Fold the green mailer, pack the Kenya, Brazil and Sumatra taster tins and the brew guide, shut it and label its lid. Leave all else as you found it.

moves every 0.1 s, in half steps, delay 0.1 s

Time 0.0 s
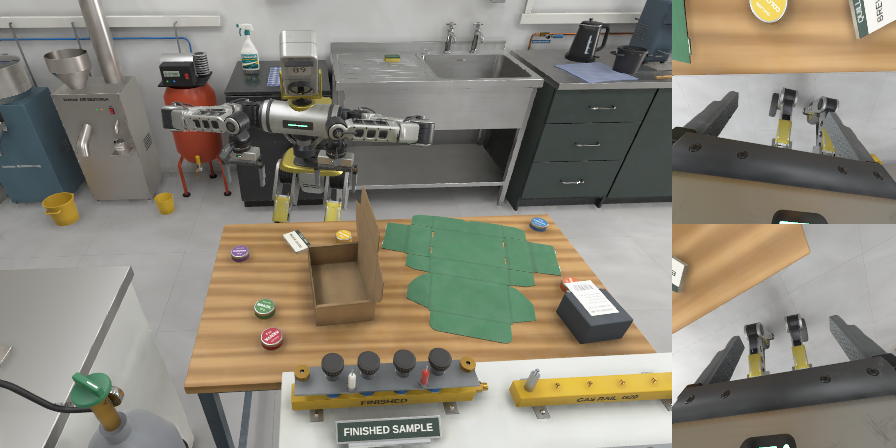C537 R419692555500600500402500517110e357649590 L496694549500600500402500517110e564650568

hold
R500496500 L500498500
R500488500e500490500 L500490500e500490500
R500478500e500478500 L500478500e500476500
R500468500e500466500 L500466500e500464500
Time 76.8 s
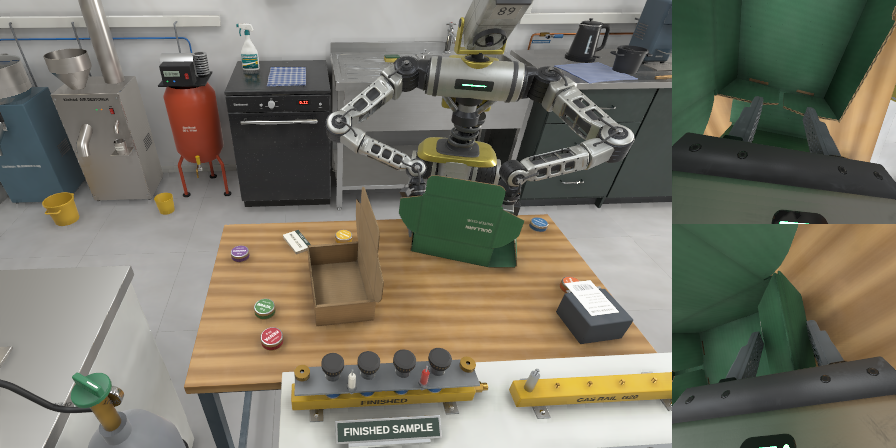C537 R566717515506581441408527529056e499649572 L620707507499600500528500596053e690635519

R474504505513500544460
R474500505511502537460e526492463
R481494502506502520460
R492492498501500504460
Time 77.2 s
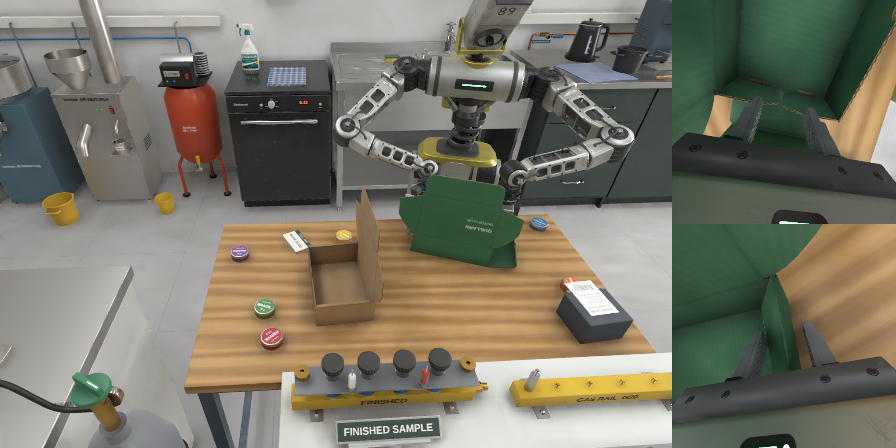C537 R562716516485584447405502530047e504648564 L620707507499600500529500596053e689635519

R494496499500500498500
hold
hold
R503498495
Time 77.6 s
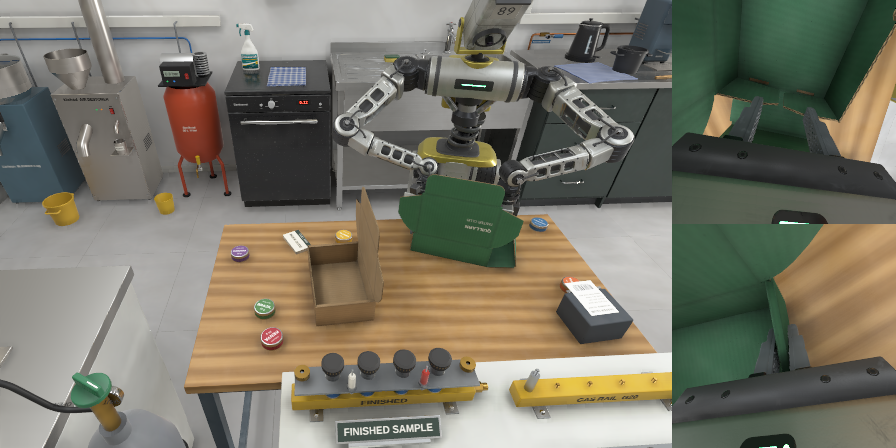C537 R561716517486584447405502530011e503647565 L620707507499600500529500596053e689635519

R503498495
hold
hold
R503500495498500498490
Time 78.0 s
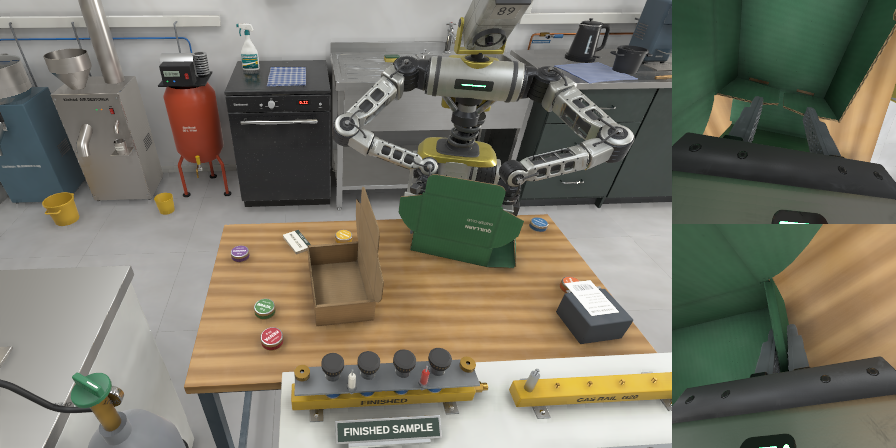C537 R561716517485584448405501530010e504647565 L620707507499600500528500596053e689635519

hold
hold
hold
R503514495498500498507
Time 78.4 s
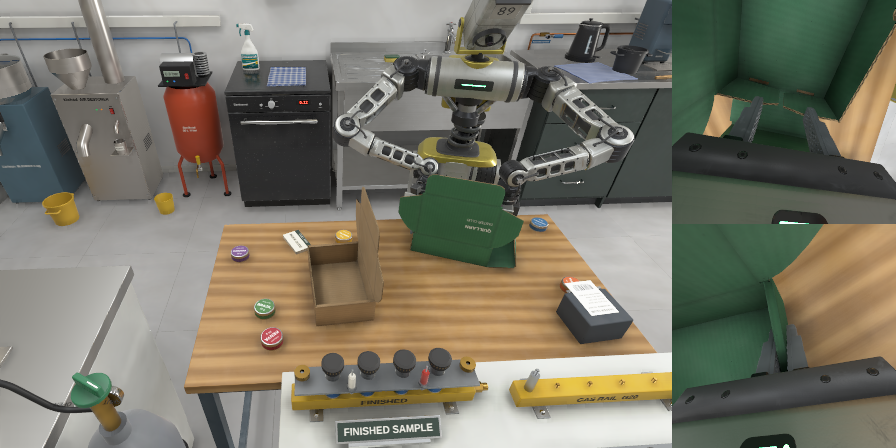C537 R561716517484584448405500531009e504647565 L620707507499600500528500596053e689635519

R503530496500498500500
R502540498
R502552498
R502552498
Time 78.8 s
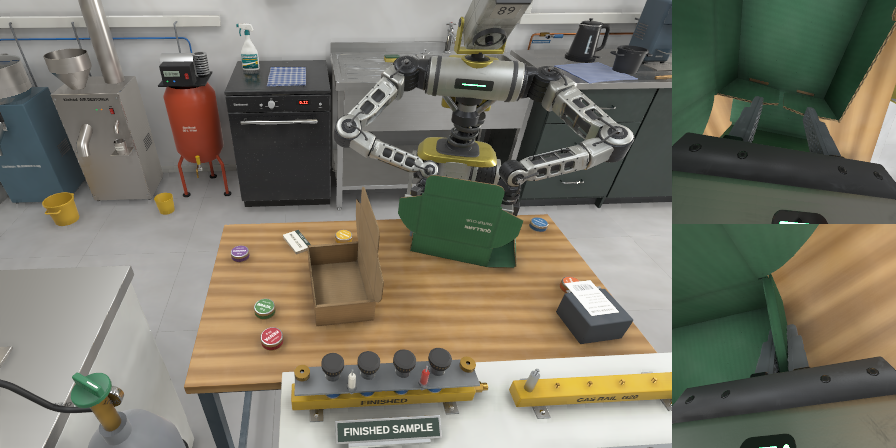C537 R561719516483583447405500530009e505649565 L620707507498600500528501596053e689635519

R504552499
R503548496
hold
hold
